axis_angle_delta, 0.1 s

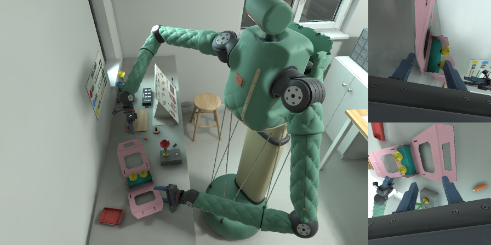R 635 -386 175, 18 53 -83, -11 -83 -55, 50. L 664 3 55, 60 -73 -33, -8 -47 88, 60. Base. Camera 884 674 1244, -36 -62 -69, -86 51 -1

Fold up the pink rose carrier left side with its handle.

right position: 0.4 -2.7 -1.6; rotation: 0.99 0.01 0.11 9.3
left position: 0.0 0.0 0.0
base: 0.0 0.0 0.0
